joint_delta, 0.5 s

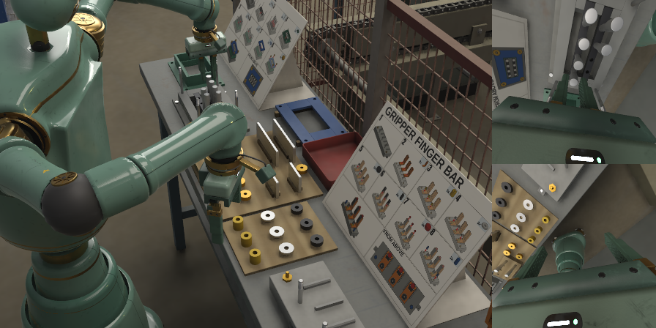R joints 121 49 -105 104 -109 109 -152, 471 -245 220, -1 -1 -100, -17 -98 1, 110. L joints 85 99 -85 117 119 -99 -17, 330 492 104, 1 -1 -100, -91 -41 -1, 21. Torso joints 330. Base. Camera 607 -1144 1041, -8 79 -61, 100 9 -2

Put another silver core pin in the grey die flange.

L492392574588550406737509 B500500500
